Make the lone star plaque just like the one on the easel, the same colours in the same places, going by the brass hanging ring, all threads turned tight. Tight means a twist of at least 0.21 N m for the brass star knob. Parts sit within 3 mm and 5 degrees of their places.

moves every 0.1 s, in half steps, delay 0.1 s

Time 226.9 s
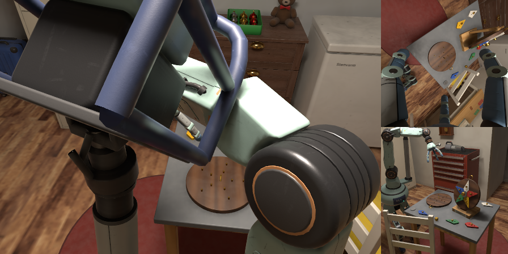C540 R486619395517588544589466532142t500418647i571541647m429541647e529561298

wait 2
B499502499
B499505498
B498507496
B498509495
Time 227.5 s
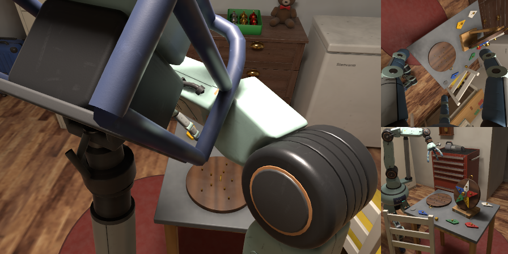C540 R485619395517588544589467532142t500418647i571541647m429541647e529561298

B497512494
B496514493
B496516492
B496518491
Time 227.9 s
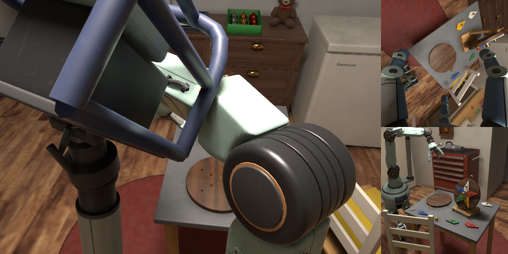C540 R482619397518588544589467530142t500418647i571541647m429541647e524561299

B495519490
B494521489
B494524488
B494526488
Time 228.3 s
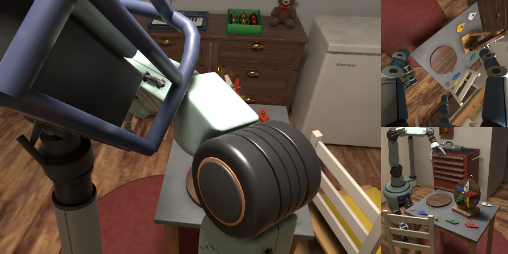C540 R475618400520588543590467527142t500418647i571541647m429541647e513561301

B493527487
B493528485
B492530484
B492532484
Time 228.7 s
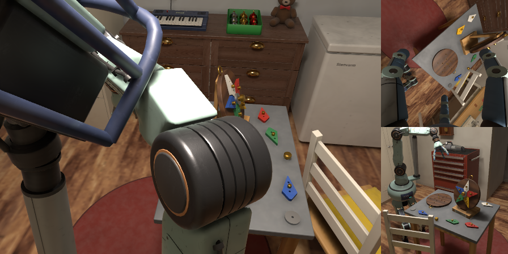C540 R469618403521588542591467523142t500418647i571541647m429541647e504561303

B492534483
B492534483
B491535482
B491536482
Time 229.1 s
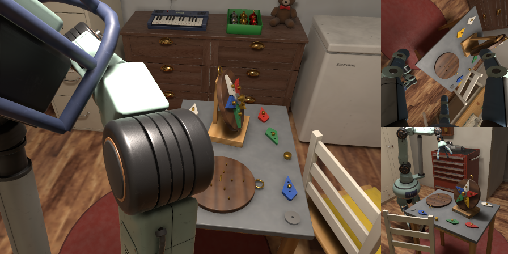C540 R458619410524588541593467518142t500418647i571541647m429541647e486561307

B491537481
B490539481
B490539480
B490539480
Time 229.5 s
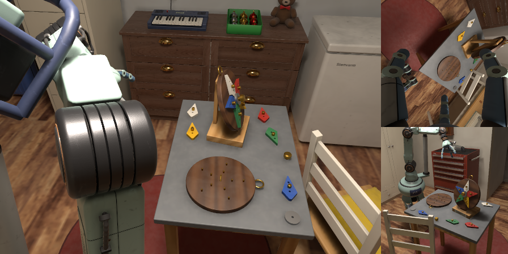C540 R450619415526588540593467513142t500418647i571541647m429541647e474561311

B490540480
B491540480
B491540480
B490540480
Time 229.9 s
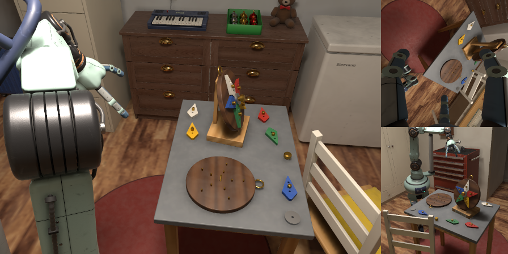C540 R439619424529588538594467507142t500418647i571541647m429541647e454561319

B490540480
B490540480
B490540480
B490539480
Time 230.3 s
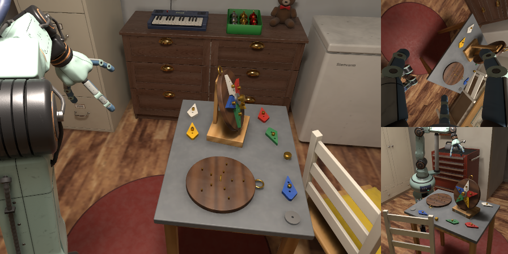C540 R430619431531588536594467502142t500418647i571541647m429541647e442561325

B491538480
B491537481
B491537482
B491535482
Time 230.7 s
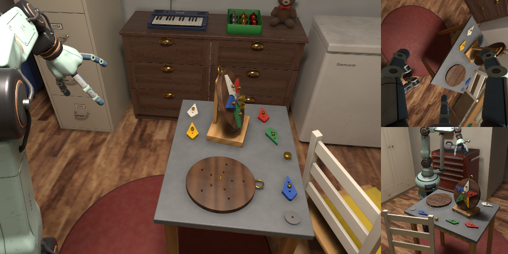C540 R421619440533588534594467495142t500418647i571541647m429541647e423561335

B491534483
B492533483
B493531484
B493530485
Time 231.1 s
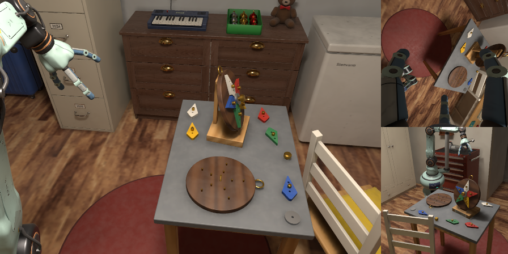C540 R415619447535588533594466491142t500418647i571541647m429541647e414561340

B492529486
B493527487
B494525487
B494523488
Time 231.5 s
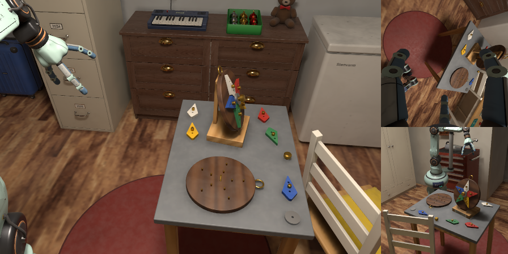C540 R409619455536588531593466486142t500418647i571541647m429541647e401561349

B494521489
B495519490
B496517491
B496516492
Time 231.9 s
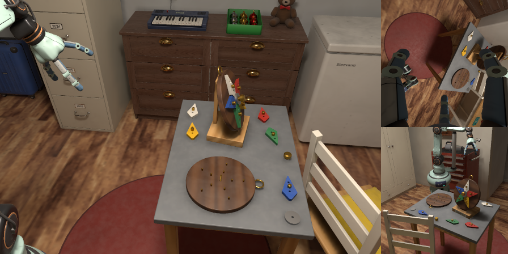C540 R405619459537588530593466484142t500418647i571541647m429541647e396561353

B497514494
B497511495
B498508495
B498506496
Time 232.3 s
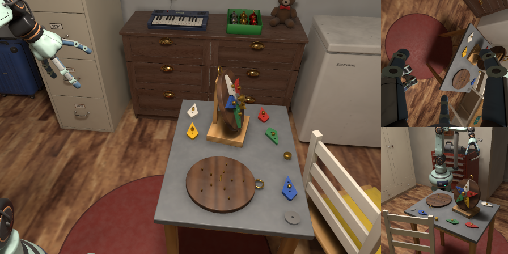C540 R403619462538588529592466482142t500418647i571541647m429541647e391561357

B499504498
hold
B501502499
B503504496
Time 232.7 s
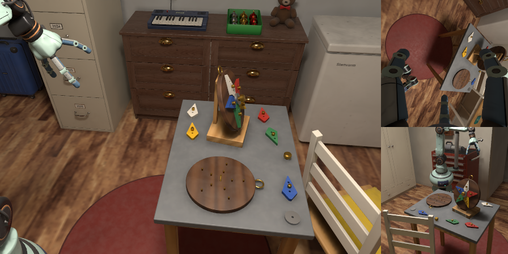C540 R403619463538588529592466481142t500418647i571541647m429541647e389561358

B505508493
B508512490
B511515486
B514518483
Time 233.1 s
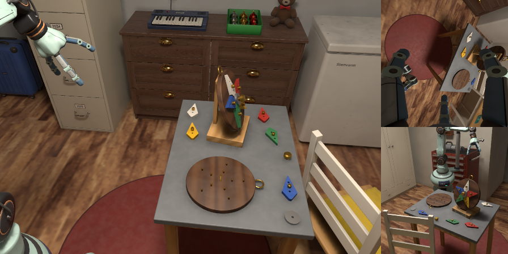C540 R405618467538588528592466479142t500418647i571541647m429541647e389561362

B517521481
B519525478
B521527475
B522529473
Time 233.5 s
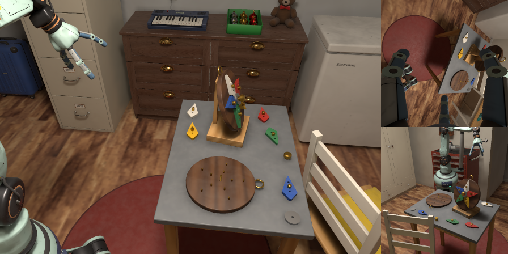C540 R413619478540588526590467473142t500418647i571541647m429541647e391561373

B524531471
B526533470
B527535468
B528536467
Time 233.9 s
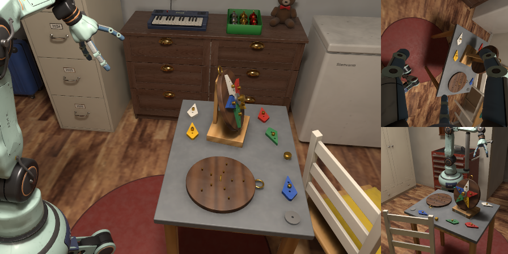C540 R425619493542588522588467465142t500418647i571541647m429541647e393561389

B529536466
B529537466
B529537466
B529537466
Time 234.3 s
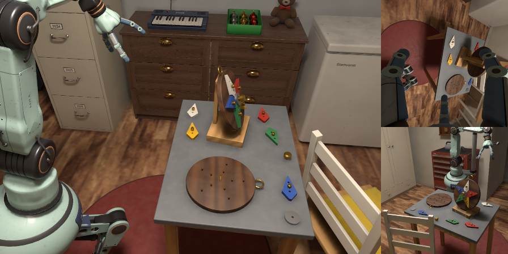C540 R441619508544588517584467456142t500418647i571541647m429541647e398561409

B529537466
B528536467
B527534468
B526533470
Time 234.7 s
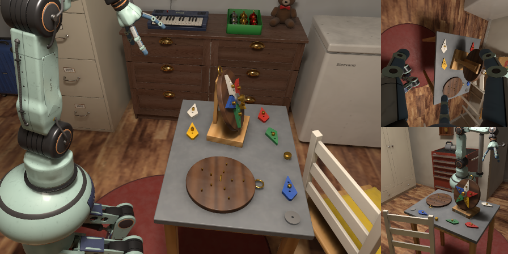C540 R458619522546588513579467448142t500418647i571541647m429541647e405561427

B524531471
B522529473
B521526475
B519524478
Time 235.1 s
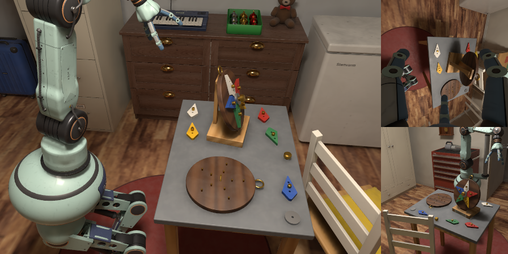C540 R473619531547588508574467441142t500418647i571541647m429541647e413561442

B516521481
B513518484
B511515487
B508511490
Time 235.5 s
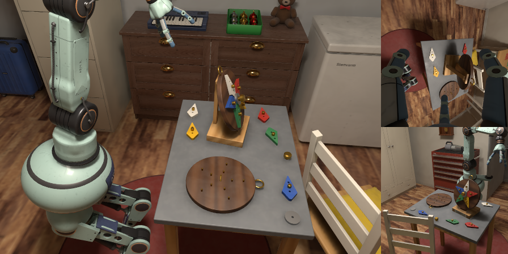C540 R485619538547588506570466437142t500418647i571541647m429541647e420561454

B506507493
B503504496
hold
hold
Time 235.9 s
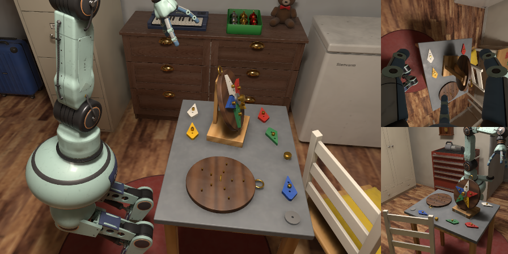C540 R488619539547588505569467436142t500418647i571541647m429541647e421561456

hold
hold
hold
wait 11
R504514502500498502500t500512500i490494500m510494500
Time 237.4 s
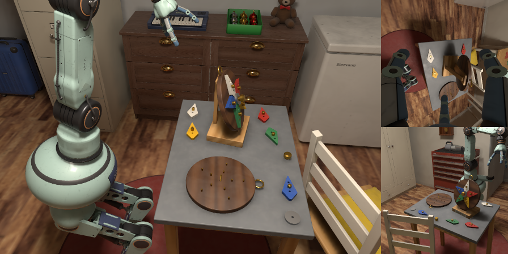C540 R487619539547588505569466436142t500418647i571541647m429541647e421561456

R508532502
R514560502500496506500t500511499i491495499m509495499
R518584500502492510500t500507499i491495499m509495499
R524604496504492510500t500506500i490495500m510495500
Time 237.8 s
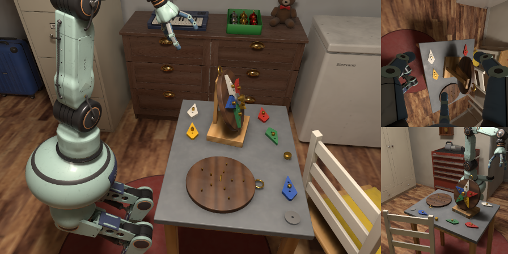C540 R489626539545589506571468437124t500430647i561535647m439535647e422561458

R524620490504494512500t500505500i490494500m510494500
R522626482506494514500t500506500i489494500m511494500
R520626474508496512500t500507500i490494500m510494500
R516622462510500510500t500508500i490494500m510494500
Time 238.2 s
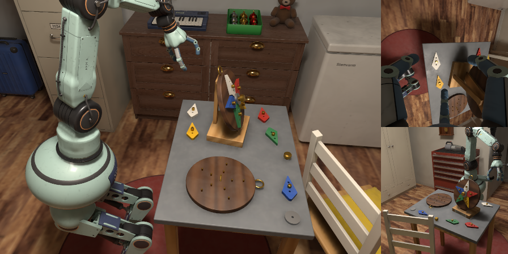C540 R494652537536593511577477440101t500438647i549528647m451528647e426562462

R512618456510502510500t500508500i490494496m510494496
R510604454510504508500t500509500i490494493m510494493
R508586458508504506500t500509500i489494488m511494488
R504562468506504506500t500510499i489494490m511494490
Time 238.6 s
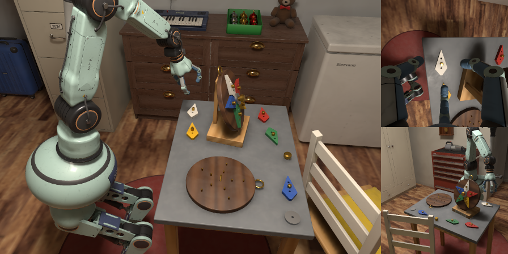C540 R497677528529594517577488438074t500448647i536521643m464521643e432565466

R500536480504504502500t500512493i490494493m510494493
R500516490502502500500t500512489i491494497m509494497
R500504496t500512488i494497499m506497499
Rt500510492i495497499m505497499
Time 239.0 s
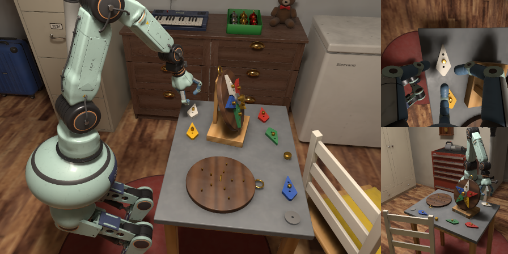C540 R497687523527594520576492436046t500462640i524514633m476514633e436566467

Rt500508497i495498500m505498500
Rt500506499
Rt500505500
Rt500505500i499499500m501499500
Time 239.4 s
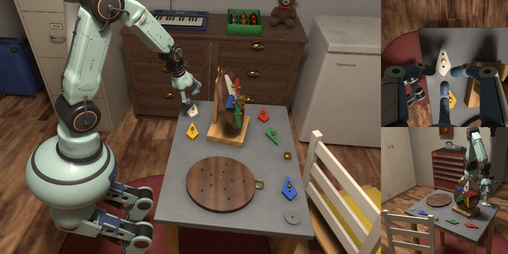C540 R497687523527594520576492436029t500473633i518511633m482511633e436566467

R502504502498500504500t500503499i499499499m501499499
R506512504494500508500t500506497i494496496m506496496
R512524506488500514500t500501499i499499499m501499499
R516534510484500522500t500504498i495497497m505497497
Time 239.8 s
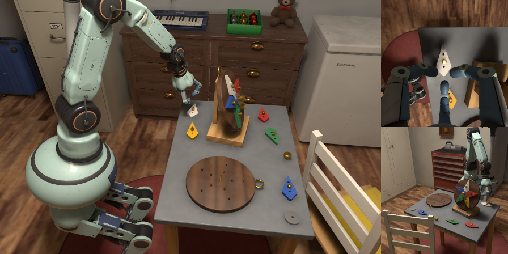C540 R498689523523596517577493436019t500480631i514508631m486508631e440568470

R518542514482500526500t500500502i503502502m497502502
R518546514480500526500
R514544508484500520500
R508540504490500514500
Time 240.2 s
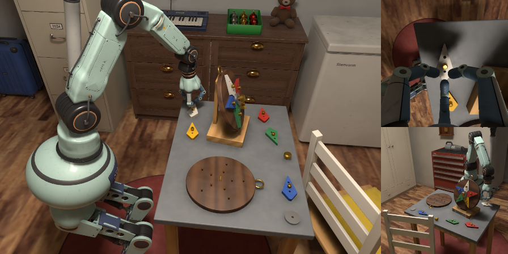C540 R501697525506600505577498437020t500481632i515509632m485509632e449575478

R504532502
R502526502
R500518500500500500500
R500512500
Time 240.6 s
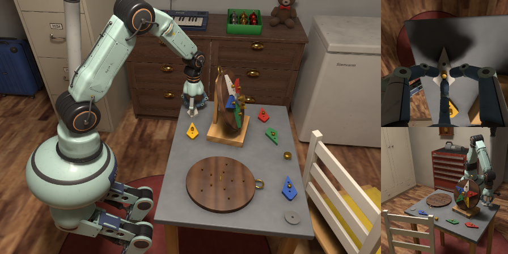C540 R502704526500600500577500437023t500480633i516510632m484510632e455581483

R500506500
hold
hold
Rt500504500i497498500m503498500
Rt500506500i496497500m504497500
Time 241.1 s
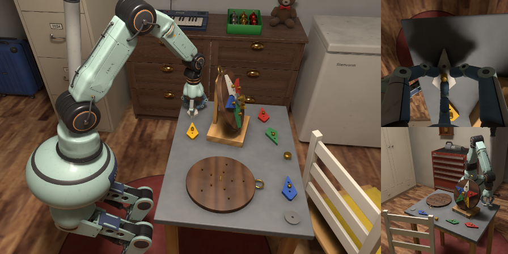C540 R502706526500600500577500437023t500480633i516510632m484510632e456582483

hold
Rt500505500i496498500m504497500
Rt500504500i496498500m504498500
Rt500499500i496498500m500501500
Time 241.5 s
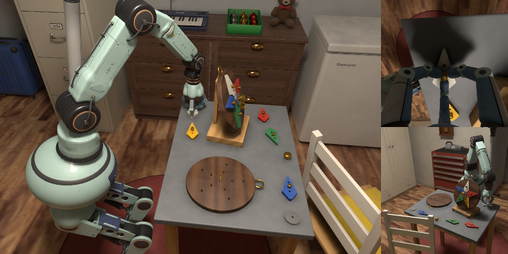C540 R502706526500600500577500437013t500486633i513507632m487507633e456582483

Rt500501499i499499499m502499499
Rt500504497i496498496m505497496
Rt500506496i495497495m508495495
Rt500505497
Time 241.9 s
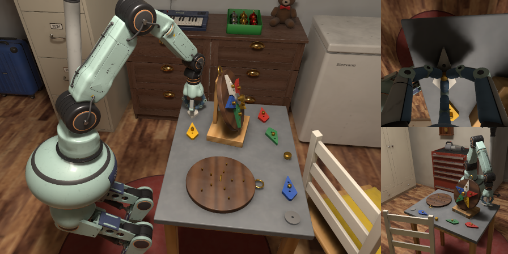C540 R502706526500600500577500437010t500487633i511506632m488507633e456582483

Ri495497497m506496496
R500492500
R500480500
R500462496500502498500
